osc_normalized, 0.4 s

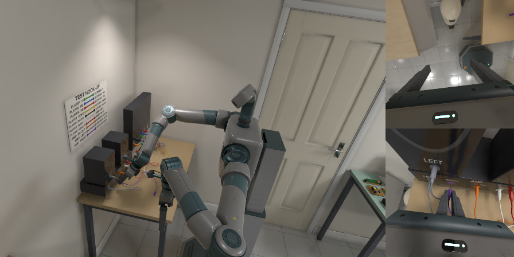R 723 22 869, 55 0 -83, 0 -100 0, 10. L 333 422 1115, 0 0 -100, 0 -100 0, 128. Base. Camera 209 1126 1918, 8 -88 -46, -98 -16 13

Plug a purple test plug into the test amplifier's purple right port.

[0.055, -0.002, -0.002, 0.000, 0.000, 0.000, 0.99, 0.000, 0.000, 0.000, 0.000, 0.000, 0.000, -1.00, 0.000, 0.000, 0.000]
